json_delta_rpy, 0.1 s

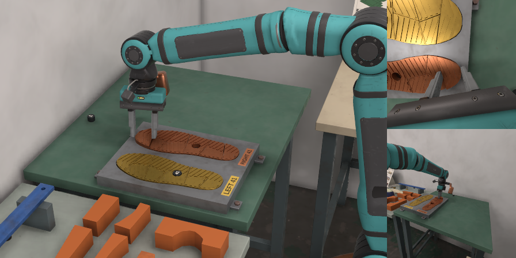R 693 101 47, -3 11 -99, 94 33 1, 45. Camera -86 1304 930, 40 -76 -52, -89 -46 -1

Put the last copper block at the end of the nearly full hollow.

{"arm": {"position": {"x": -0.1, "y": 0.1, "z": -0.6}, "grip": 0.50}}
